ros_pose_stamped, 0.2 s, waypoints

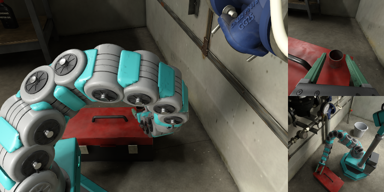R 407 441 209, -8 89 -45, 100 8 0, 60. Camera 292 -358 926, 13 77 -62, 98 -20 -4
pose: {position: {x: 0.4070, y: 0.4405, z: 0.2088}, orientation: {x: -0.577, y: -0.625, z: -0.355, w: 0.388}}
gripper: {position: 0.0600}

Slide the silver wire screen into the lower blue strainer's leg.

pose: {position: {x: 0.4090, y: 0.4405, z: 0.2149}, orientation: {x: -0.614, y: -0.613, z: -0.342, w: 0.361}}
